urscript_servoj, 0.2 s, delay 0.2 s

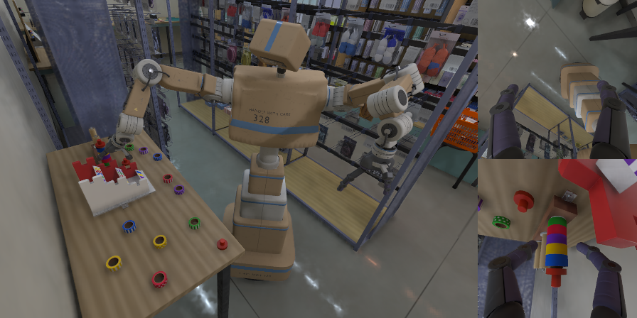R joints -46 128 -6 90 -66 -4 137, 223 -741 108, -29 -64 -71, 91 -41 0, 63, tips 0 -40 146, 0 39 146. L joints 130 21 -125 77 -81 39 -133, 453 280 235, 0 0 -100, 0 -100 0, 126, tips 0 75 146, 0 -74 147. Torso joints 497. Base. Camera 1060 -108 772, -80 -4 -60, -8 100 5
servoj([-0.7979, 2.2340, -0.0961, 1.5626, -1.1450, -0.0772, 2.3953]) # right
rq_move(127) # right
set_thumb([0.000, -0.040, 0.146]) # right
set_index([0.000, 0.039, 0.146]) # right
servoj([2.2700, 0.3747, -2.1875, 1.3360, -1.4136, 0.6783, -2.3243]) # left
rq_move(0) # left
set_thumb([0.000, 0.075, 0.146]) # left
set_index([0.000, -0.074, 0.147]) # left
set_torso([0.497])
set_base([0.000, 0.000, 0.0000])

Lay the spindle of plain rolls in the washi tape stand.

servoj([-0.8371, 2.1886, -0.1162, 1.4895, -1.0862, -0.0925, 2.3375]) # right
rq_move(153) # right
set_thumb([0.000, -0.033, 0.146]) # right
set_index([0.000, 0.033, 0.146]) # right
set_base([0.000, 0.000, -0.0002])
